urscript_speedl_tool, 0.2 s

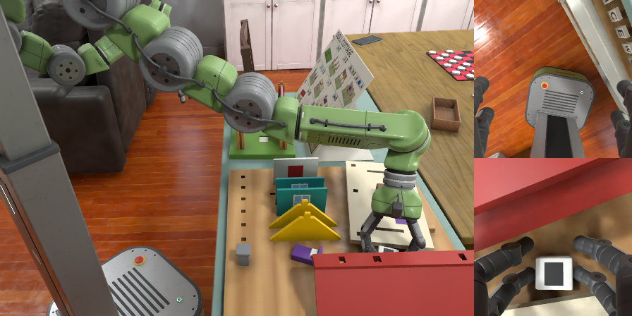R 283 631 537, -10 91 -41, -94 5 34, 40, tips 19 -27 147, 18 29 147, -18 29 147, -18 -27 146. L -249 552 1194, 0 100 0, 82 0 -58, 126, tips 18 74 147, 18 -74 147, -18 -74 147, -18 74 147. Base. Camera 679, -2 57 82, 100 4 0

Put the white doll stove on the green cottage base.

speedl(in_tool([0.000, 0.000, 0.000, 0.00, 0.00, 0.00]), a=5) # right
rq_move(189) # right
set_thumb([0.000, 0.010, 0.000]) # right
set_index([0.000, -0.009, 0.000]) # right
set_middle([0.000, -0.009, 0.000]) # right
set_ring([0.000, 0.013, -0.002]) # right
speedl(in_tool([0.000, 0.000, 0.000, 0.00, 0.00, 0.00]), a=5) # left
rq_move(0) # left
set_thumb([0.000, 0.000, 0.000]) # left
set_index([0.000, 0.000, 0.000]) # left
set_middle([0.000, 0.000, 0.000]) # left
set_ring([0.000, 0.000, 0.000]) # left
set_base([0.000, 0.000, 0.00])
